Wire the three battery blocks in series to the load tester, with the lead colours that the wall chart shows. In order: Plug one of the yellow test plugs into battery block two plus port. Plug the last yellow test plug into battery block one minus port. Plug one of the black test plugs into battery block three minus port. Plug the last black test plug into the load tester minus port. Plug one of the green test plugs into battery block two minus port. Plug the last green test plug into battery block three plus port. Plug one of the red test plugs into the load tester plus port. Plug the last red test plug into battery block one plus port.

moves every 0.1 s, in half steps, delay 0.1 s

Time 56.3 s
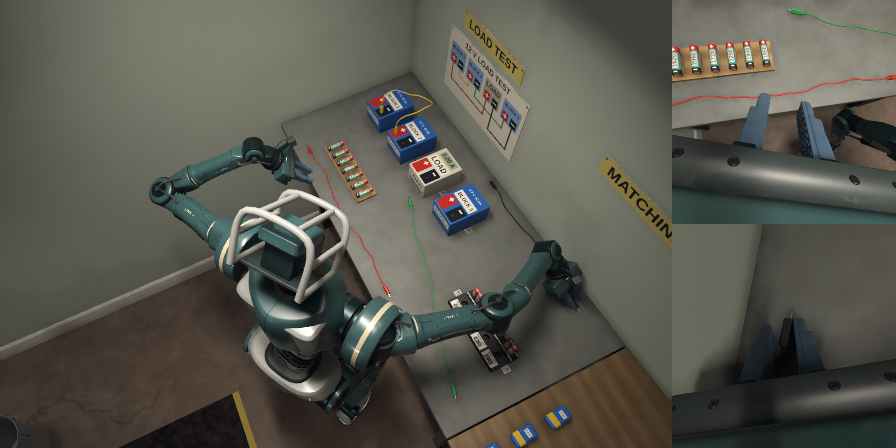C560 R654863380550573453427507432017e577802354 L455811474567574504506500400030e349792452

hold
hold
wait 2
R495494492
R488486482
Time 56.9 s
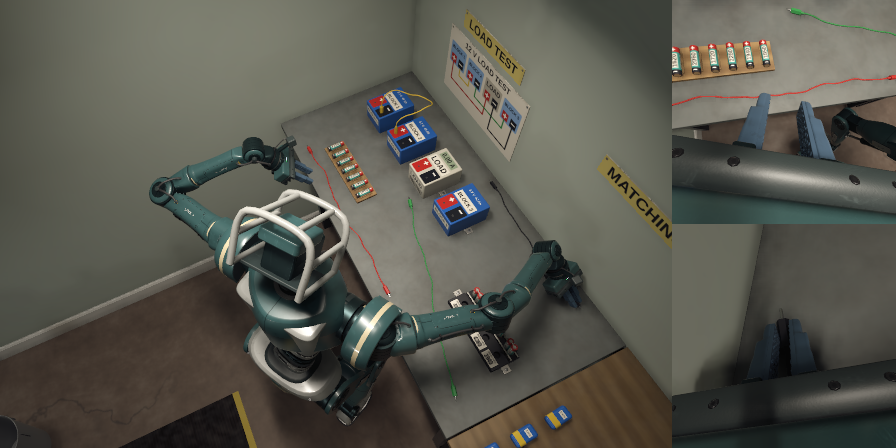C560 R654863380550573453427507432013e577802354 L455811474567574504506500400030e349792452

R480472465
R471462452499500503500
R465462432494500506500
R463466417490500511500
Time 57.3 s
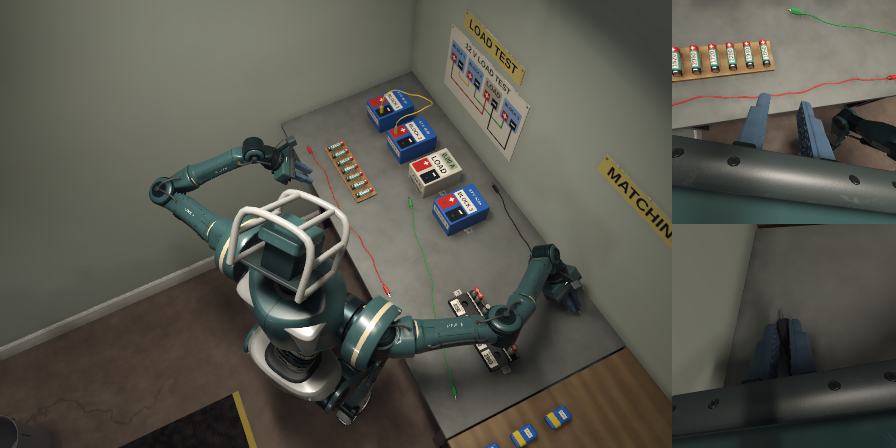C560 R650858374550573453427507432013e579798341 L455811474567574504506500400030e349792452

R464474404486498516500
R463480395486498519500
R463482391484498520500
R464482390483498521500
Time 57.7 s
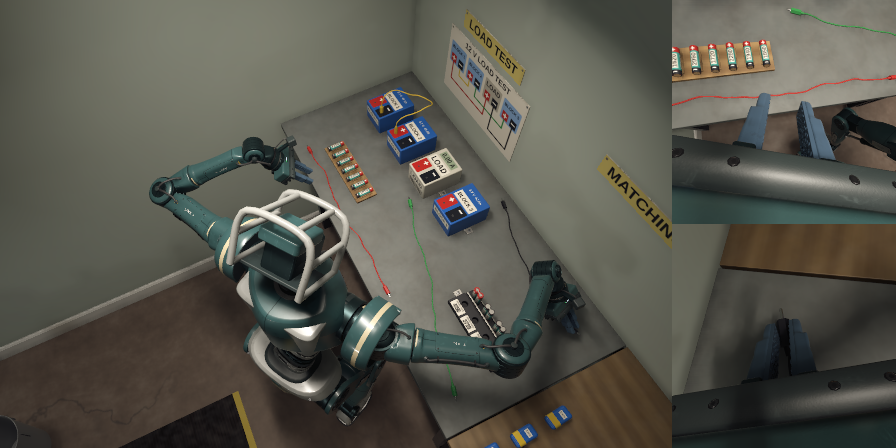C560 R642852354544573448428494431013e578794322 L455811474567574504506500400030e349792452

R465484391484498523500
R465484391486498523500
R465484391488498522500
R465484394489498524500
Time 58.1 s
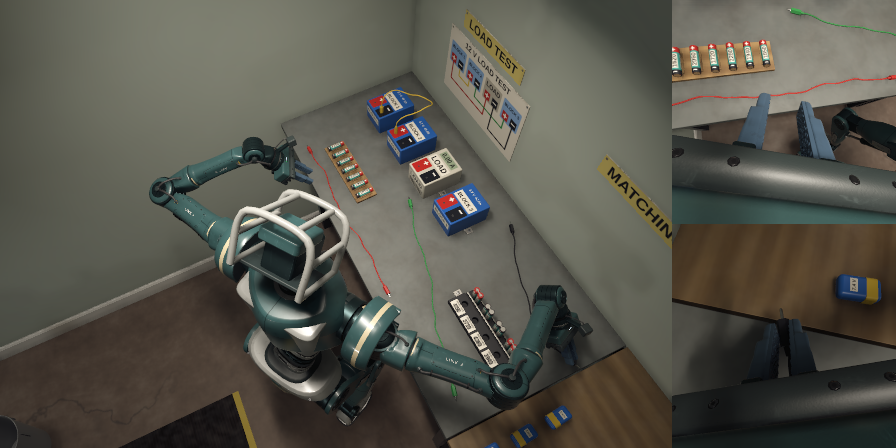C560 R634848331533573440432475431013e572792304 L455811474567574504506500400030e349792452

R466484400491498523500
R470486410491498520500
R478490433493500514500
R486494459497500509500
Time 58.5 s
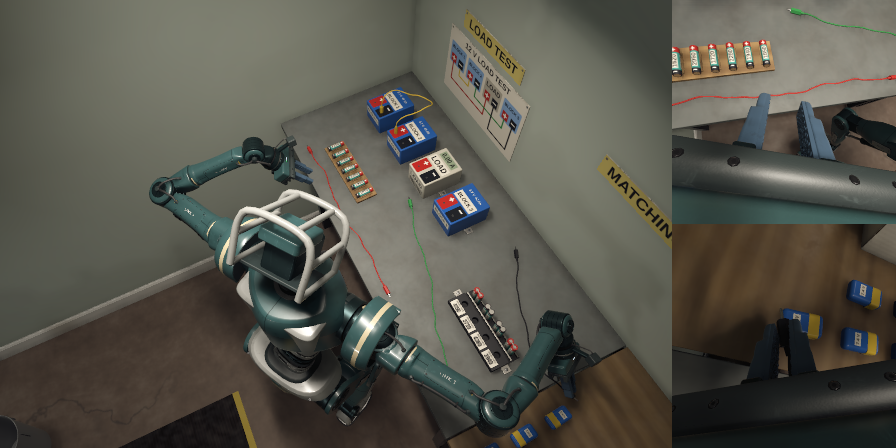C560 R627845309523573436438460432013e564791290 L455811474567574504506500400030e349792452

R492496481
R498498494
hold
hold
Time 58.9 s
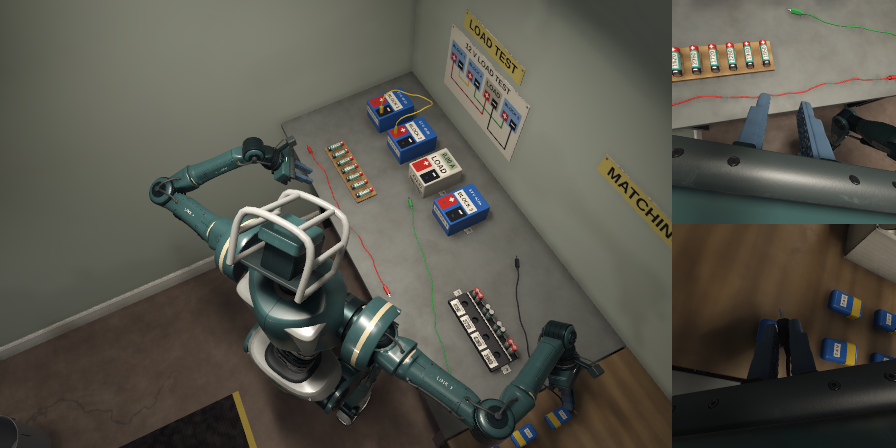C560 R625844304520573435440456433013e562791287 L455811474567574504506500400030e349792452

R498490511498490504500
R497478525497478509500
R494458547492460517500
R493442566489442524500
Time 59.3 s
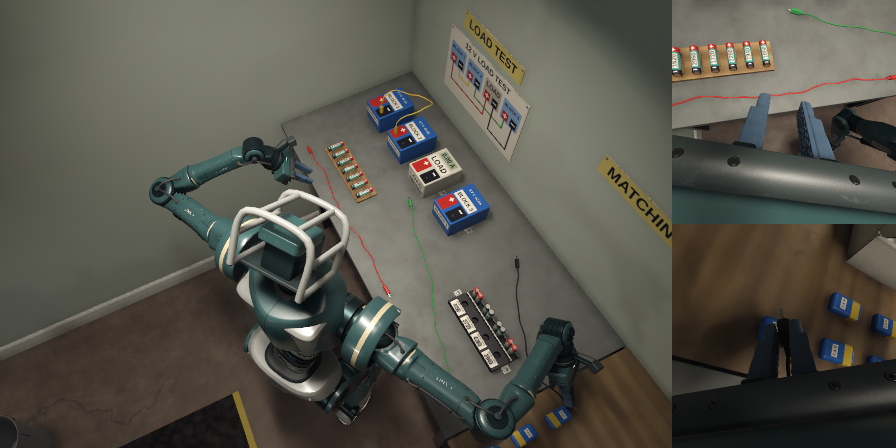C560 R625842306523573435447454429013e562791287 L455811474567574504506500400030e349792452

R492430579486430526500
R492428586482424528500
R492436594480420527500
R492446601477420527500
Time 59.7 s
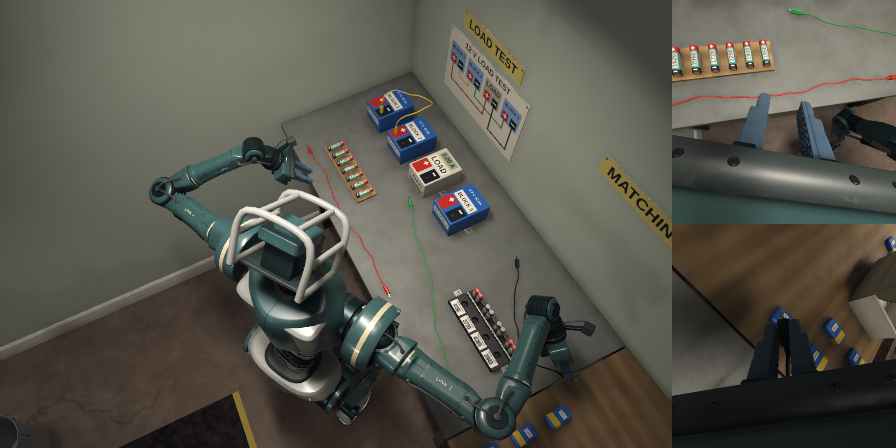C560 R623828322540572443494440420013e563790289 L455811474567574504506500400030e349792452

R488458606473420525500
R486468611474420522500
R487472616473420520500e528492546
R488474617470420517500e528484551 Le500496500
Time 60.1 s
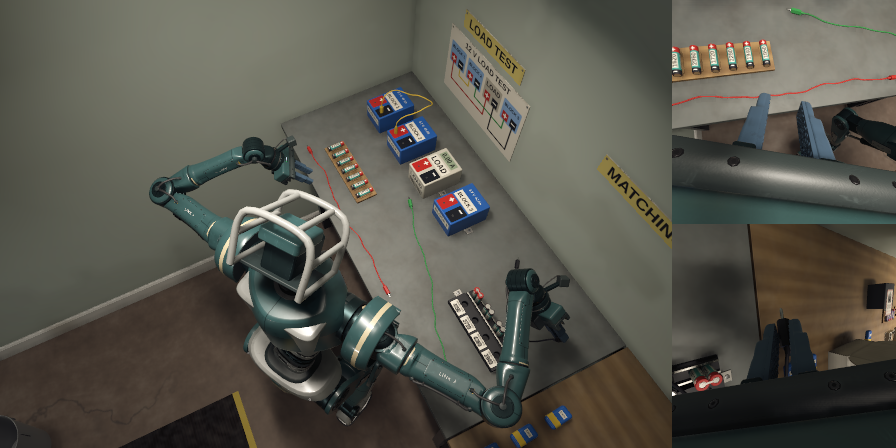C560 R621818345557571459548431446013e568790296 L455811474567574504506500400030e349792452

R489474619469422515500e526484555
R488476617467422512500e523484557
R481482617466420510500
R470486615467420507500
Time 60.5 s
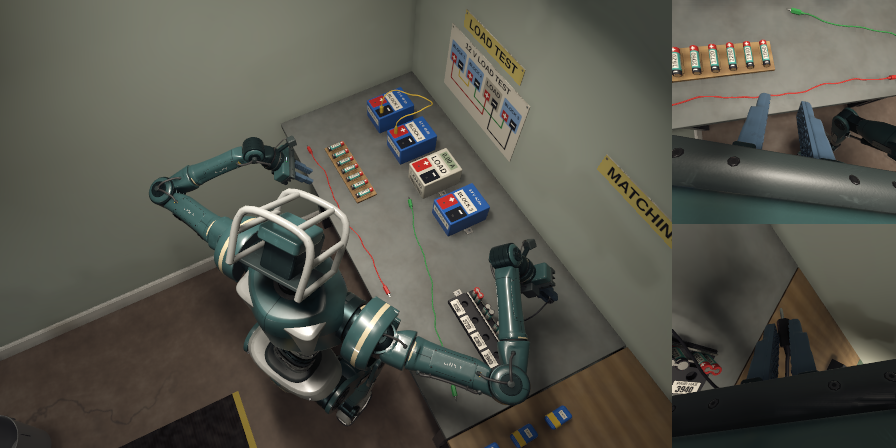C560 R618812370568571479572431499013e574787308 L455811474567574504506500400030e348792452

R454496613464420504500
R445504610465420501500
R439508611466420498500
R436508611466422496500
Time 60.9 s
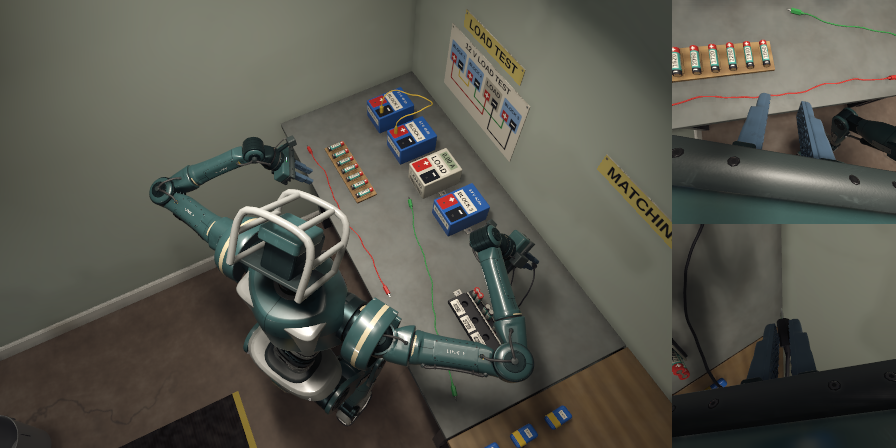C560 R609811394572570502557440556013e577784319 L455811474567574504506500400030e349792452

R434510612466422491500e508486559
R433512610466420488500e503482560
R429516608468420487500
R426524603469422485500
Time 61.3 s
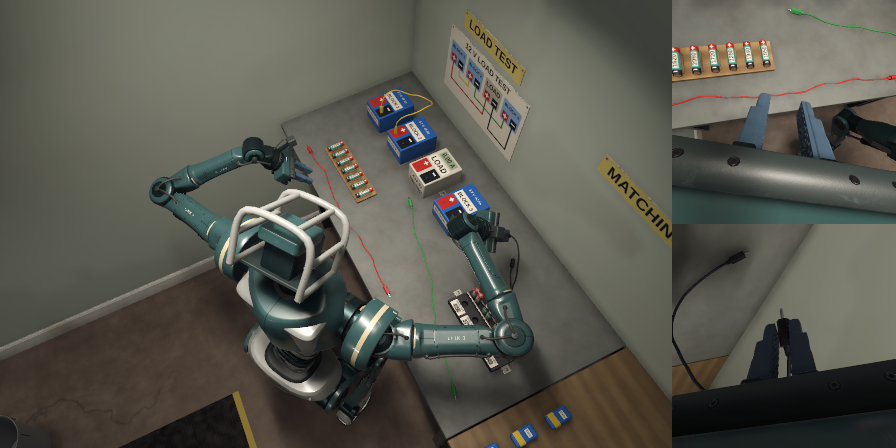C560 R595813418568569525510458590013e579781332 L455811474567574504506500400030e349792452

R423534598471422481500
R419540593473422480500
R423546583475426480500
R431550571480434480500
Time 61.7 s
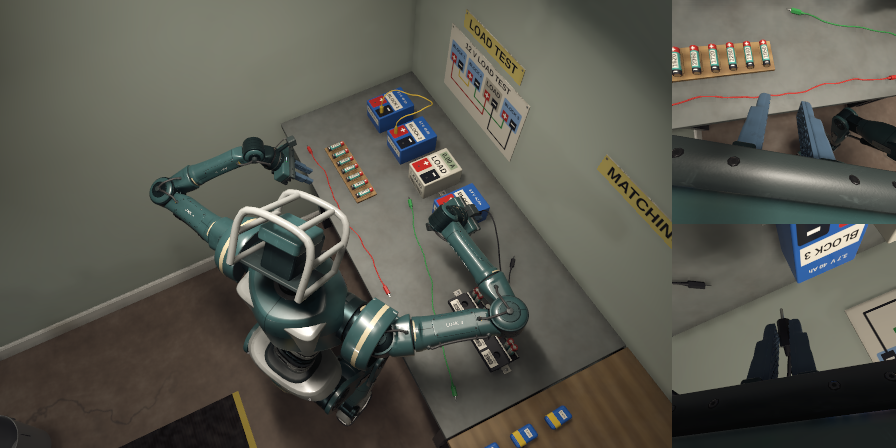C560 R578820439556569546453481586013e578781346 L455811474567574504506500400030e349792452

R450552552485448484500
R467548531490464488500
R485538514493480493500
R495526503496490498500
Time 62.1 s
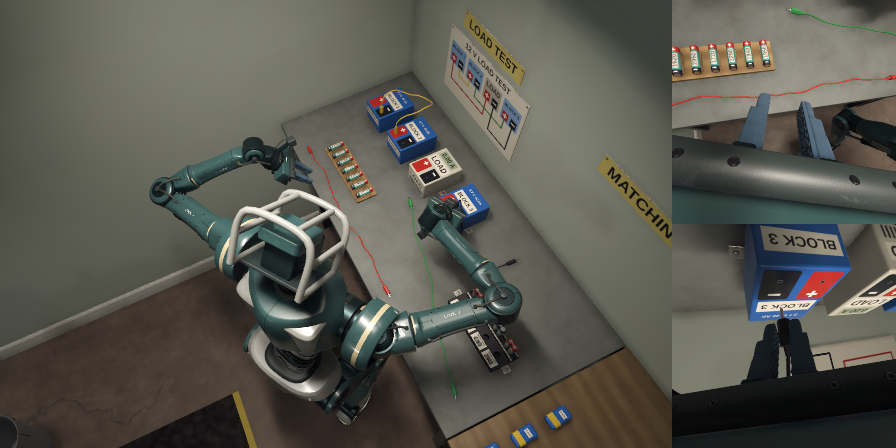C560 R567830451545568558422498562013e577784353 L455811474567574504506500400030e349792452

R502512499
R502502499500500500500
hold
R500500500
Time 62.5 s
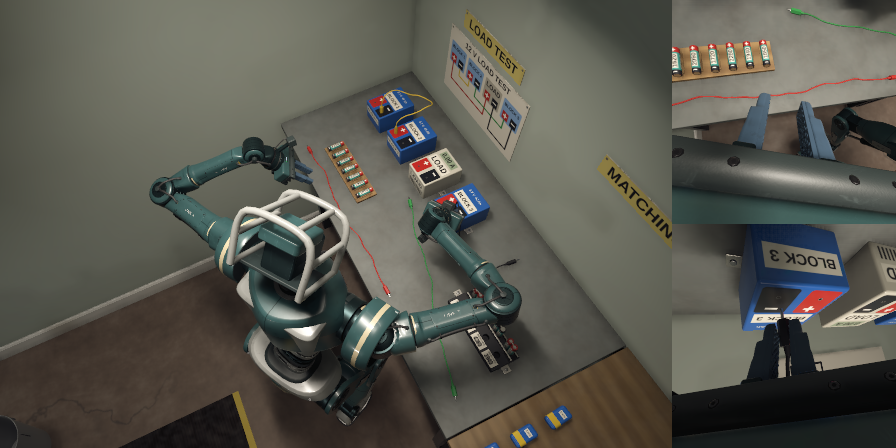C560 R566834451543569558419501559013e577785354 L455811474567574504506500400030e349792452

hold
R502506499
R502512499
R502516499
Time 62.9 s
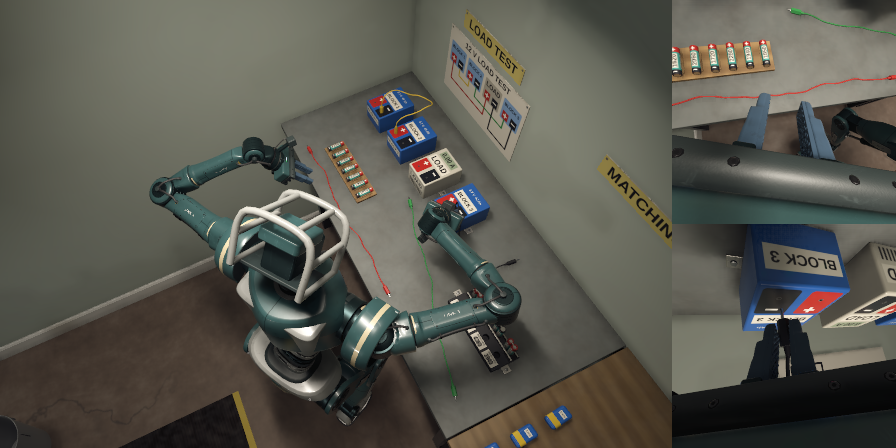C560 R566834451543569558419501559013e577785354 L455811474567574504506500400030e349792452

R502514499
R500512500
R500510500
hold
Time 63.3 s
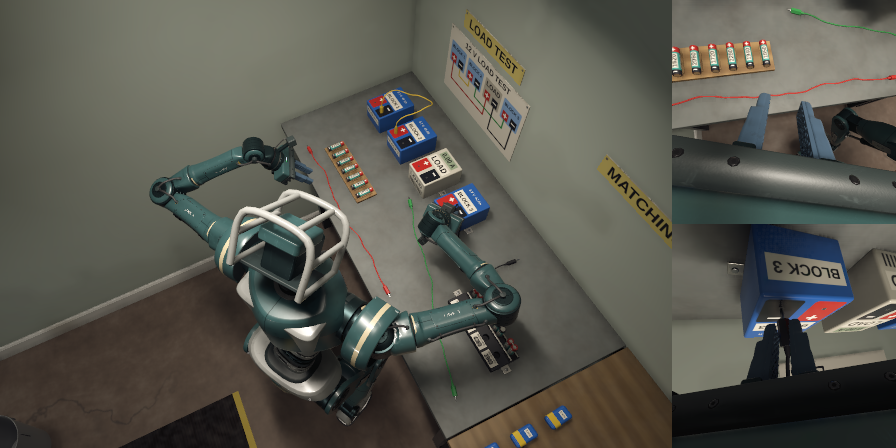C560 R567837451543569558419500559013e578787354 L455811474567574504506500400030e349792452

hold
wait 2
R500510500
R500518500
R500524500e499504506
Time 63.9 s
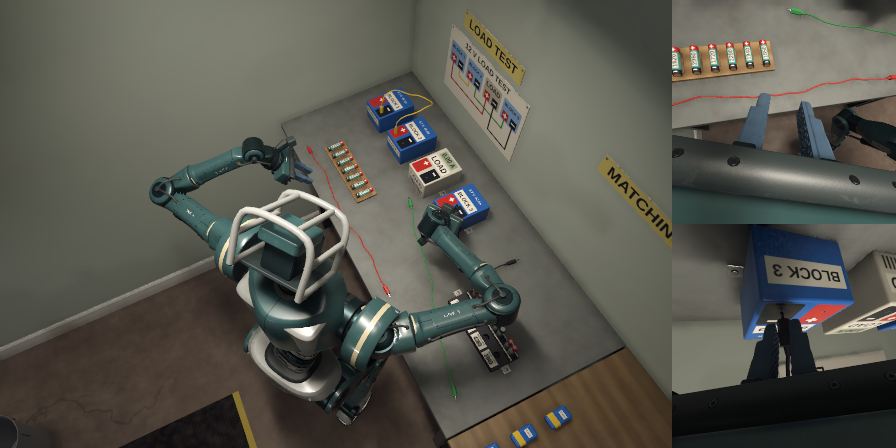C560 R567838451543569559419500559013e578788354 L455811474567574504506500400030e349792452

R499530498
R501534497
R501538497
R501532497
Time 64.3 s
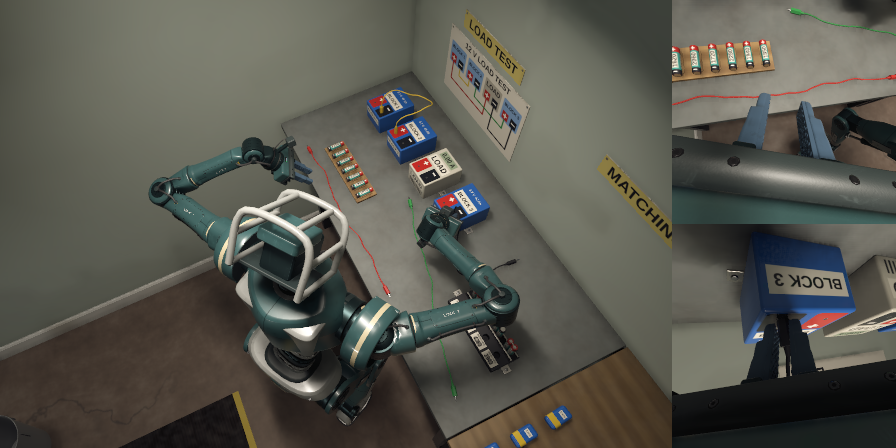C560 R566841451544567560419500559013e578788354 L455811474567574504506500400030e348792452

R501530497
R501522497
R501514497
R502506499
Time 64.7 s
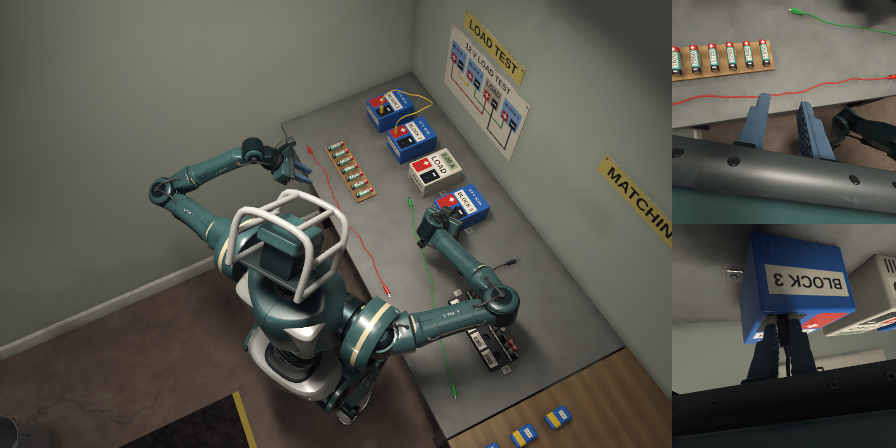C560 R566841451544567560419500559013e578789354 L455811474567574504506500400030e348792452

R500498500
hold
hold
hold
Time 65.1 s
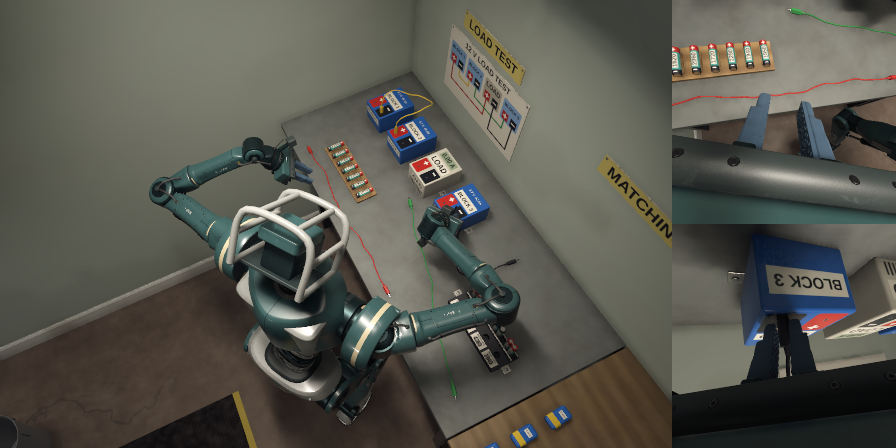C560 R566841451543569558419500559013e577788354 L455811474567574504506500400030e349792452

R500496500500500500517
hold
hold
hold
R500502500
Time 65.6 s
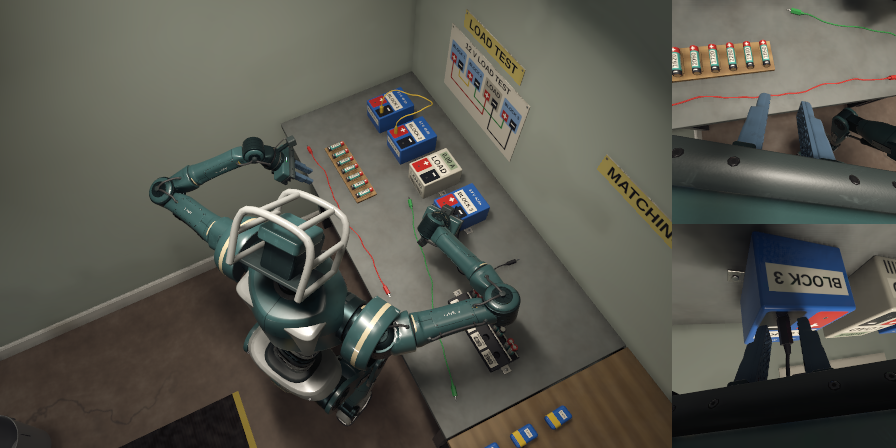C560 R567840451543569558419500559030e577788354 L455811474567574504506500400030e349792452

hold
R498496497
R495488492
R489472483
R480456473
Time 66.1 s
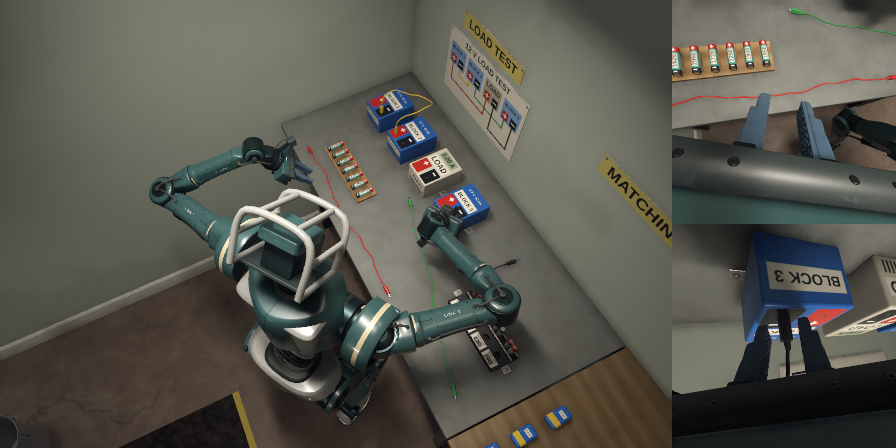C560 R566838450543569558419500559030e578787354 L455811474567574504506500400030e349792452

R473438462
R471424455
R470418450
R470416450
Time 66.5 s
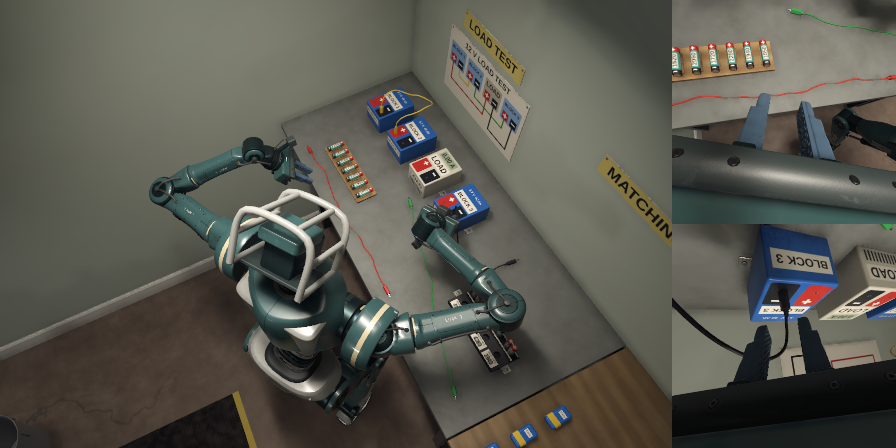C560 R560824442543569558419500559030e578782348 L455811474567574504506500400030e349792452

R474428457e496460472
R483450470
R492472484
R497488495
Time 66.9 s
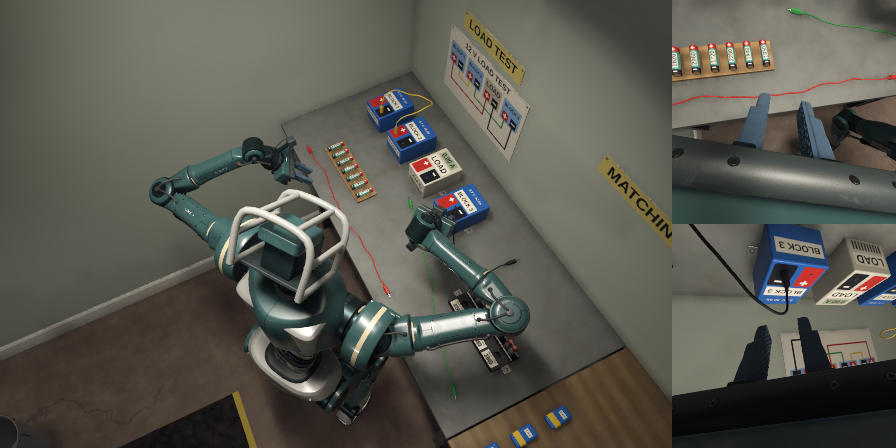C560 R555811433543569558419500559030e578774342 L455811474567574504506500400030e349792452

R499498498
hold
hold
B501502498
B503507491
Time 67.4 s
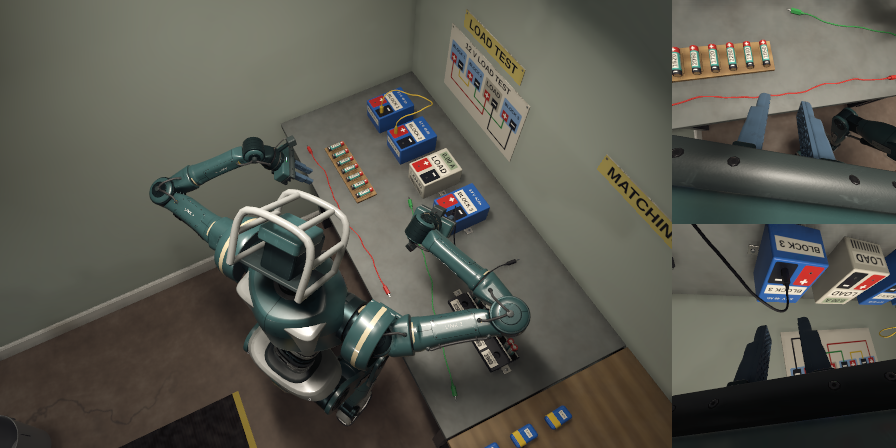C560 R555810433543569558419501559030e578774342 L455811474567574504506500400030e349792452

B506515481
R499500503 B509522472
B512527464
B514531459
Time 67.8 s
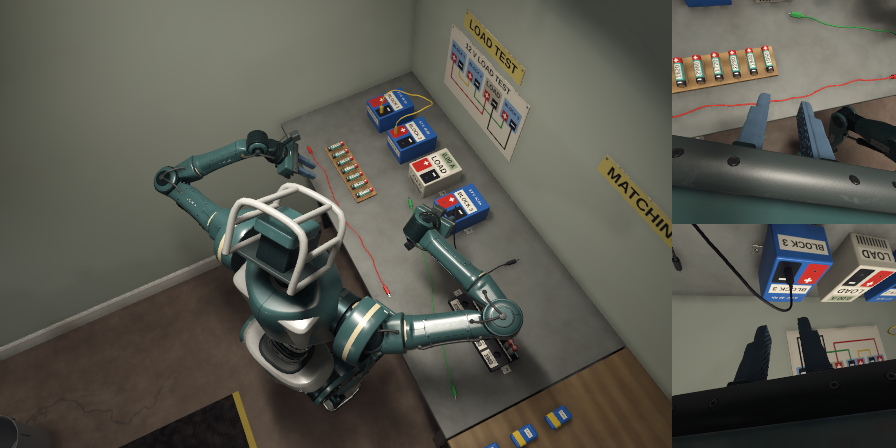C560 R556810433547569555423501564030e573774340 L458811480567574500500500400030e350792462

B515533457
B514532457
B513530460
B511526465
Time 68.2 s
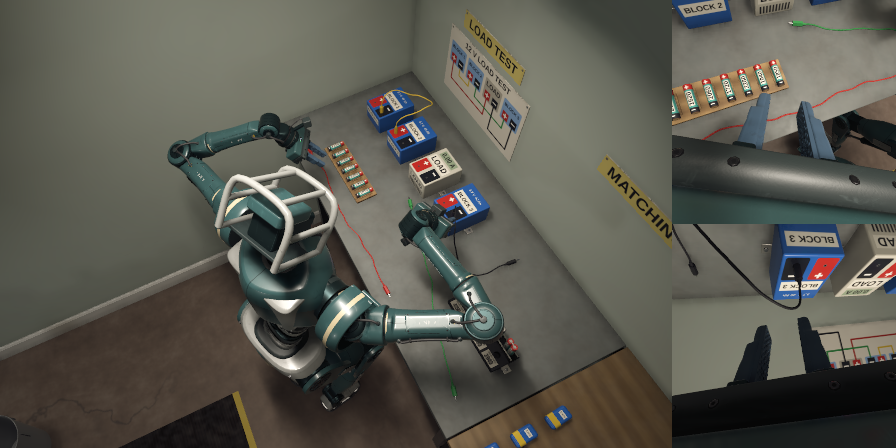C560 R557810432553569549432501573030e563774338 L466811491566574491487500401030e357792487

B509520473
B506513482
B503506492
hold
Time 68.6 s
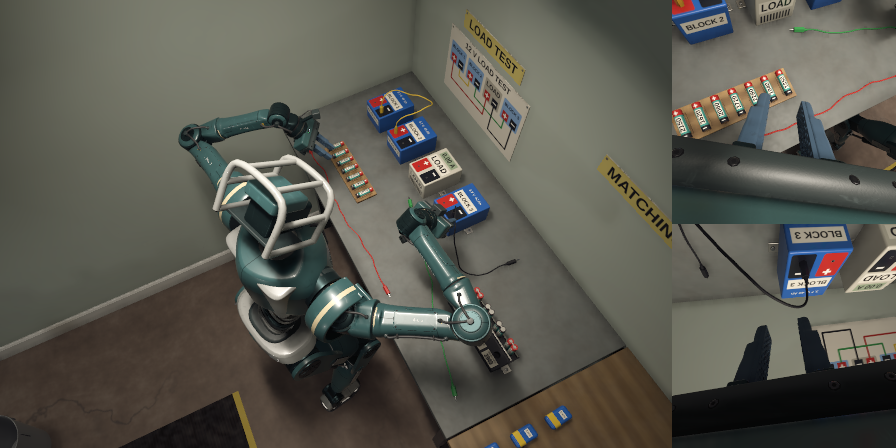C560 R558810431557569545437501578030e556774337 L471811497565574487480500402030e363792503

hold
hold
hold
R508504497506510506500
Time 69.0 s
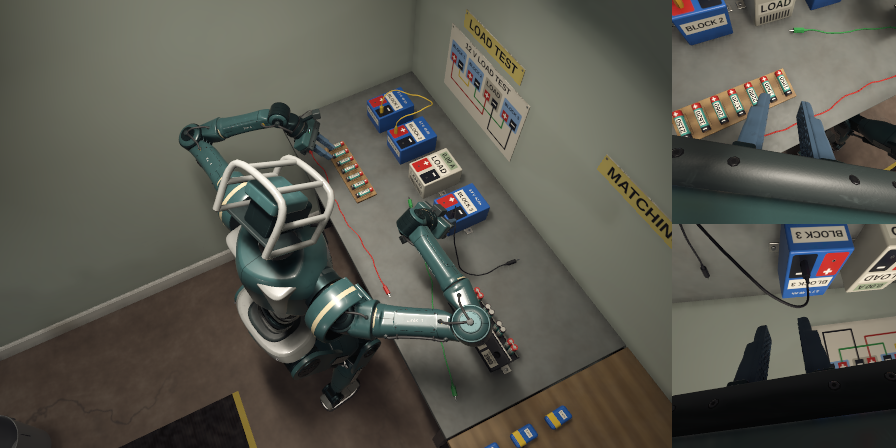C560 R558810431557569545437501578030e556774337 L471811497565574487480500402030e363792503

R518510495515522512503
R533520493527538520500
R546526489537554528504
R555532486546566534500
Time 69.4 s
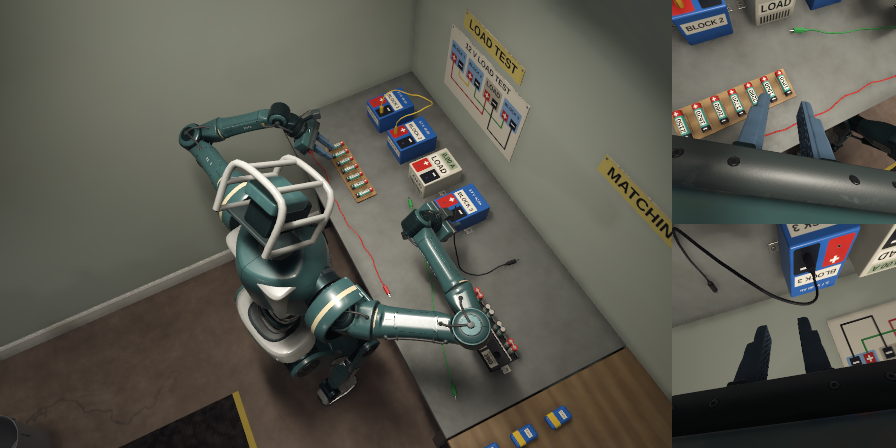C560 R563813430558569543456482588030e556776336 L471811497565574487480500402030e363792503

R560534485551572538500
R561536484553574537500
R560536485554576536504
R560536485555576533500e499528491
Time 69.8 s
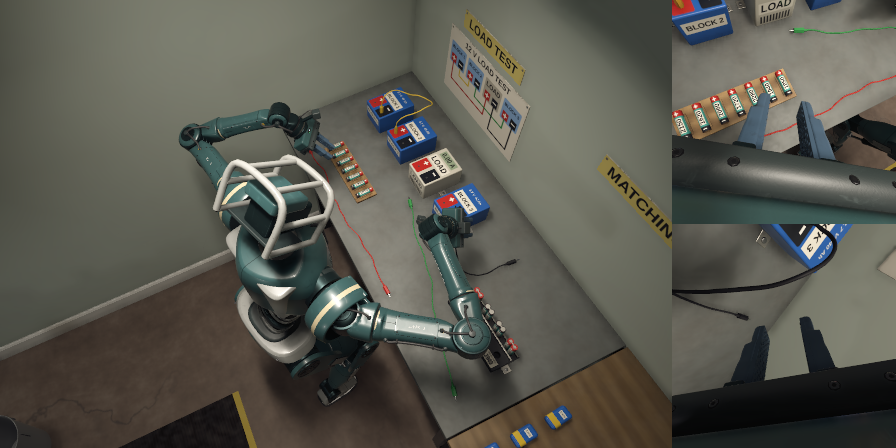C560 R575820427560570538513445582037e556784333 L471811497565574487480500402030e363792503

R561534484557576532500e498524494
R561536484557576532500
R561536484556578531504
R562536486557578530500
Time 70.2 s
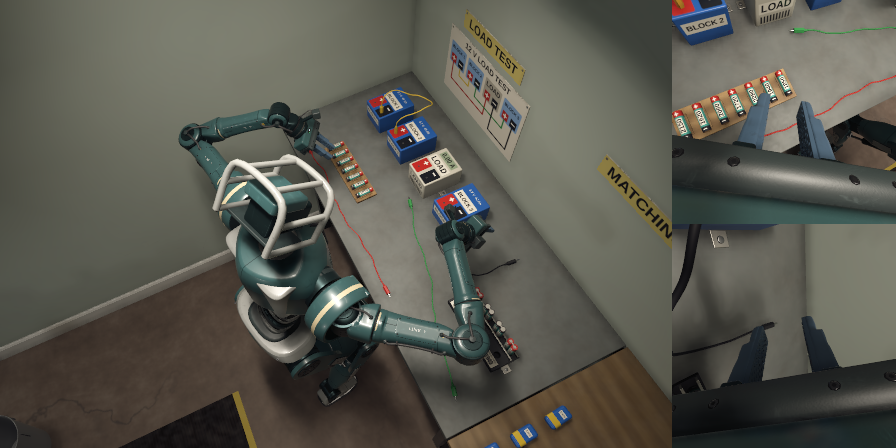C560 R588828424562571533563430532041e556790331 L471811497566574487480500402030e363792503

R561534487558576527500
R560534485558576527500
R560536485558578527504
R558540486558578524500e500526512
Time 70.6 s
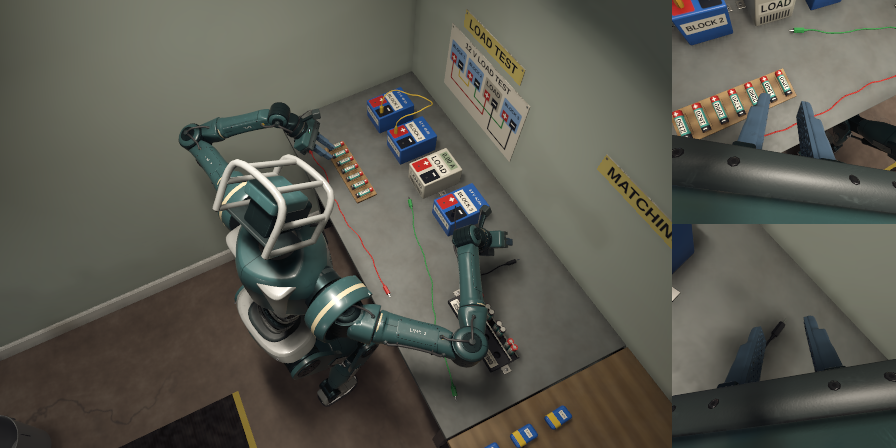C560 R602836421564572527576447463045e556797331 L471811497565574487480500402030e363792503

R553542487557578522500e500522512
R543550489554572520500
R531556492550564518500
R516552495536548512500
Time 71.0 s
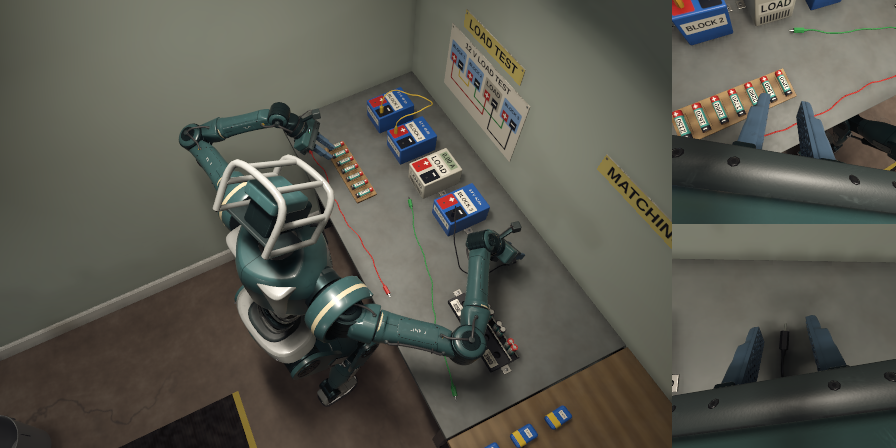C560 R612846418565573522547484413046e556803334 L471811497565574487480500402030e363792503

R505538497523532506500
R500520500511516502500
hold
hold
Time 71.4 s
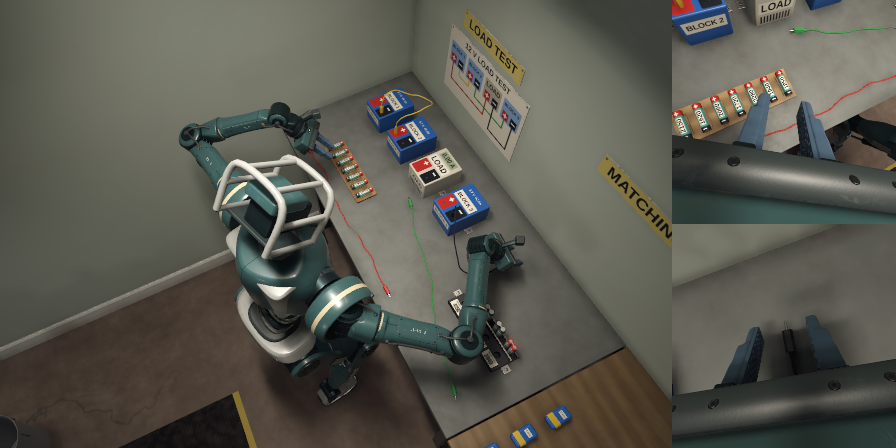C560 R614852418565573520529500404046e555808335 L471811497565574487480500402030e363792503

hold
hold
hold
R499500498
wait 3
R499512498500498500496
R499524498500498500485
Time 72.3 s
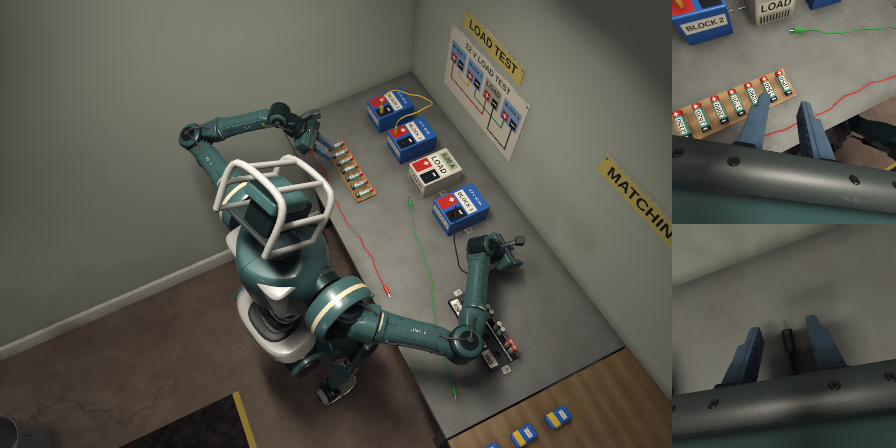C560 R614853418565573520529500404045e555808335 L471811497565574487480500402030e363792503

R499538498500498500500
R497542499500498500493
R497534499500498500500
R500518500
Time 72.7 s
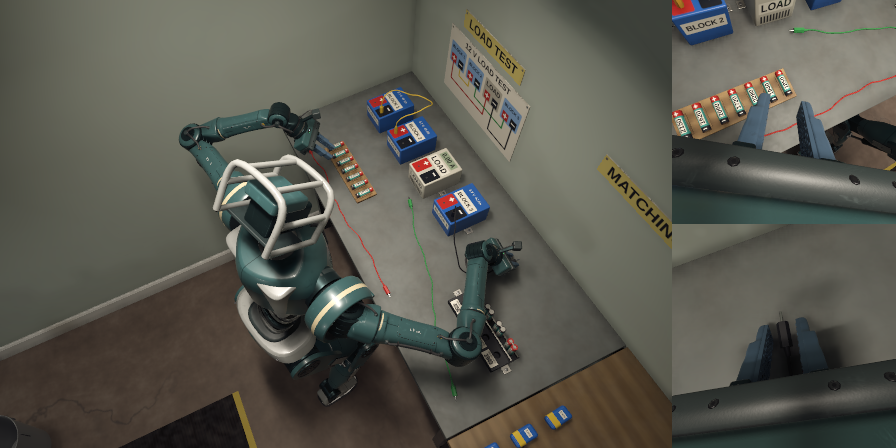C560 R613861417565573521531500405026e554810335 L471811497565574487480500402030e363792503

R500508500
hold
hold
R500500500500500500474
hold
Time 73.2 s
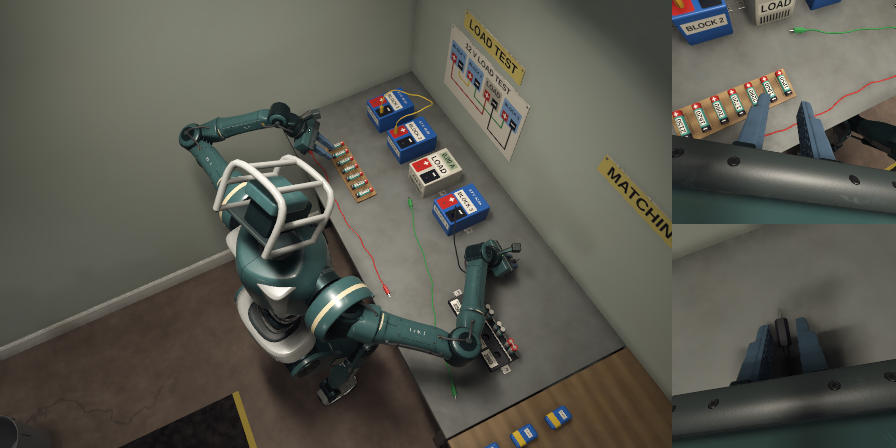C560 R613862417565573521531500405026e554811335 L471811497565574487480500402030e363792503

hold
hold
hold
hold
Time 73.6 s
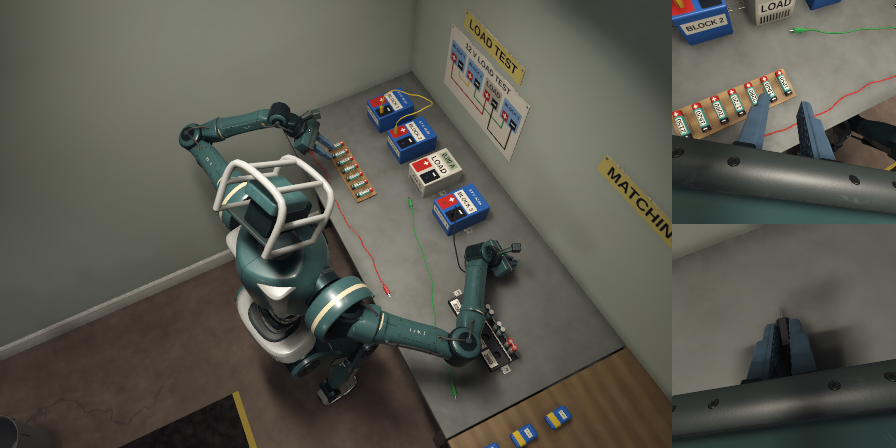C560 R613862417565573521531500405013e554811335 L471811497565574487480500402030e363792503

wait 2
R497484502497496499500
R493462507494492499500
R487430513491486497500
R481408519484478494500
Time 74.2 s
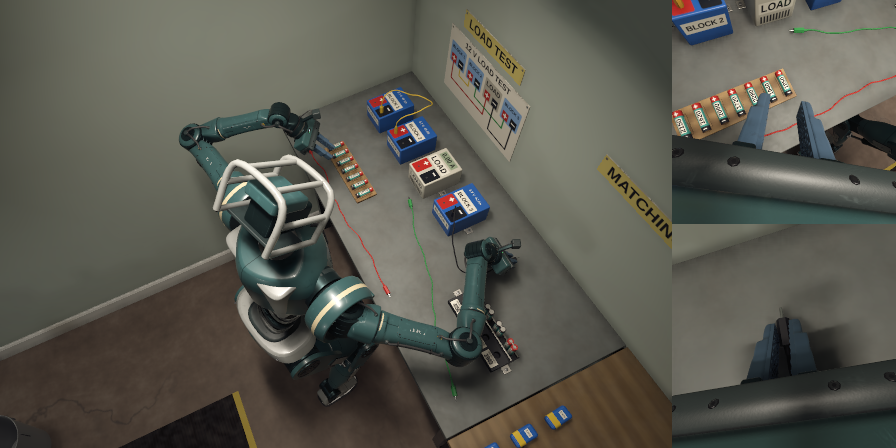C560 R612857418565573521535497406013e554810335 L471811497565574487480500402030e363792503

R474398534474464489500
R468400547464452488500e514452529
R464412562456442483500e515450545
R463422572448432479500
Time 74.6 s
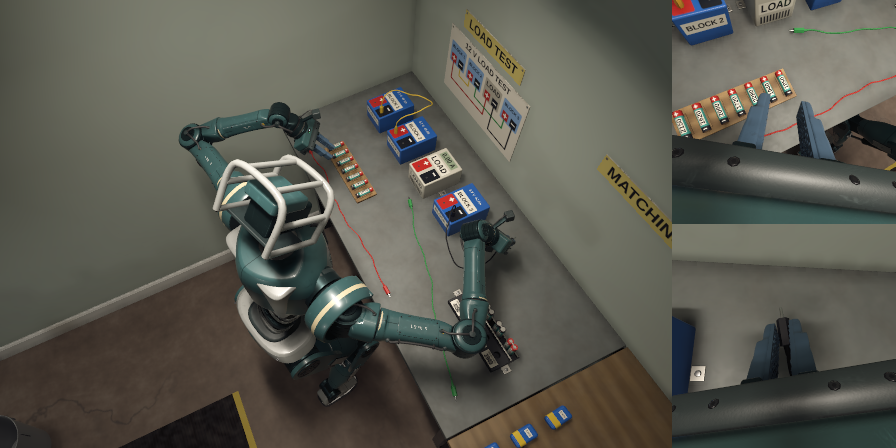C560 R606835426564573524559474423013e557802338 L471811497565574487480500402030e363792503

R463428579443426475500
R463428583445424474500
R460432585445424474500
R457440588444424472500
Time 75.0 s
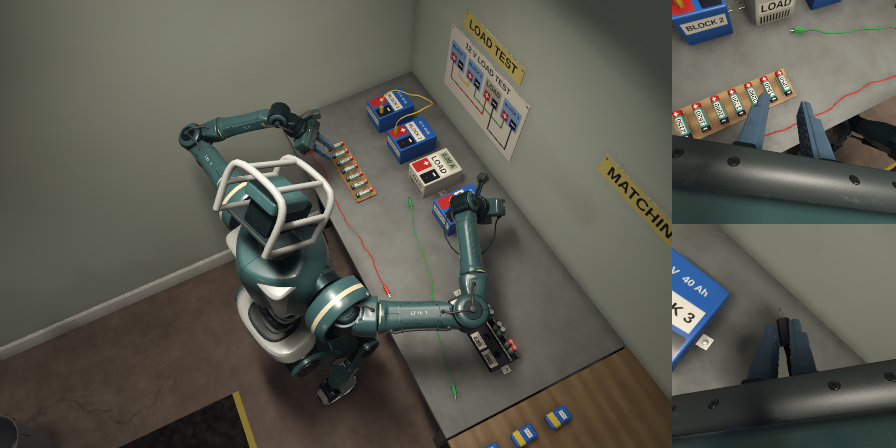C560 R598820443563572530577440480013e559792350 L471811497565574487480500402030e363792503

R448454589444424469500
R439470590446426468500
R430484591445426467500
R424494592445426467500
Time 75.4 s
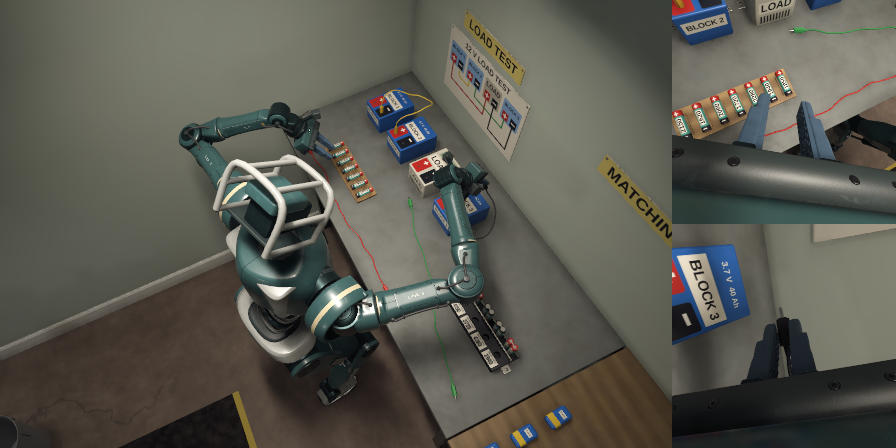C560 R586812462562570535555430546013e557782366 L471811497565574487480500402030e363792503

R421502592447426465500
R420508586447426465500
R416522573447426463500
R415538560447426463500
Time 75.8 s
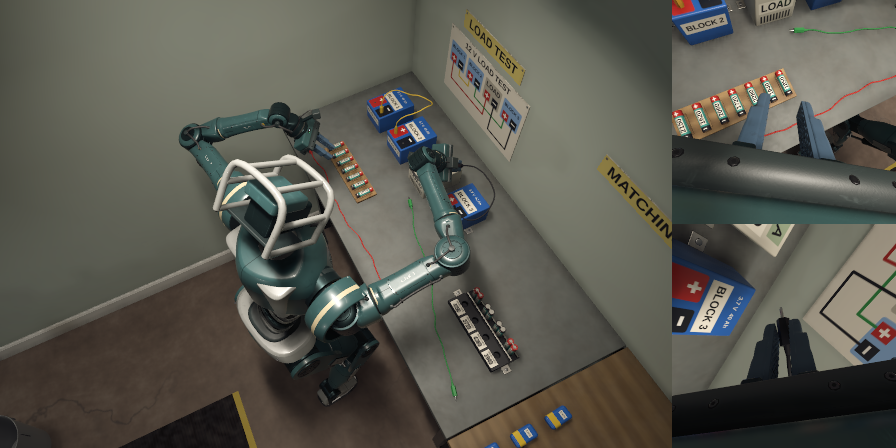C560 R569812481560569540500450587013e551777383 L471811497565574487480500402030e363792503

R420556542450430463500
R429566530457438466500
R445566519465450472500
R464560511475466480500
